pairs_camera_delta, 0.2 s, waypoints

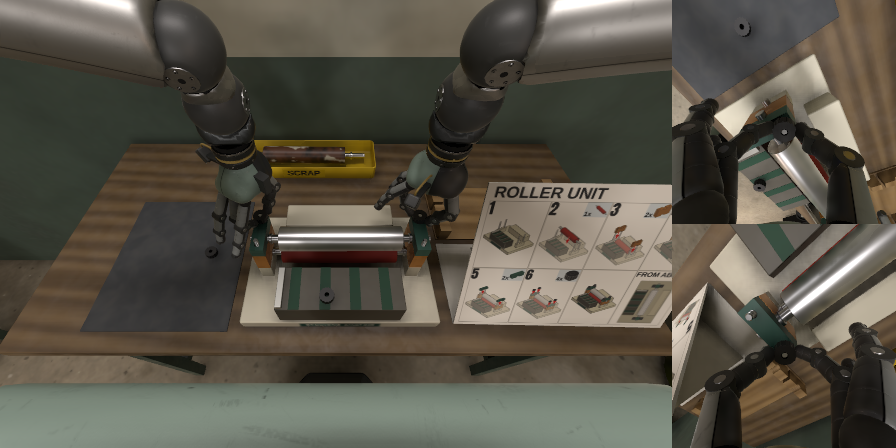R 163 -18 530, 0 58 81, -82 -46 33, 20, tips 0 -19 144, 23 79 145, 0 19 146, -23 77 145. L -148 -17 532, 0 57 82, 57 -67 47, 20, tips 0 20 144, 23 -79 144, 0 -18 146, -23 -84 143. Base. Head 0 55. Camera 558, 0 -57 -82

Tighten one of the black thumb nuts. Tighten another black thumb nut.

R: position x=+1 y=-2 z=+1 rotation rx=-0.1 ry=+14.9 rz=+21.3 grip=-13 thumb thumb_x=+0 thumb_y=+1 thumb_z=+0 index index_x=+0 index_y=+1 index_z=-1 middle middle_x=+0 middle_y=-1 middle_z=+0 ring ring_x=+0 ring_y=+0 ring_z=+0 | L: position x=+0 y=-1 z=-1 rotation rx=-0.1 ry=+14.2 rz=+21.2 grip=-13 thumb thumb_x=+0 thumb_y=-1 thumb_z=+0 index index_x=+0 index_y=-1 index_z=+0 middle middle_x=+0 middle_y=+1 middle_z=+0 ring ring_x=+0 ring_y=-1 ring_z=+0 | base forward=+0 left=+0 turn_left=+0.0
